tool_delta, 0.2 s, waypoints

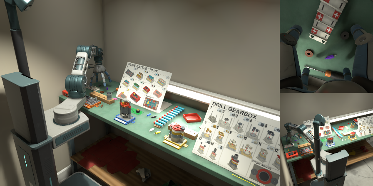R -328 728 1822, 6 99 -9, 85 0 52, 160, tips 0 -89 158, 90 0 158, 0 90 158, -90 0 158. Base. Camera 791, 1 41 91, 100 -1 0

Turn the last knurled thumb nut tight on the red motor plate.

R502500499500500495480t500512499i489500499m500489499r511500499
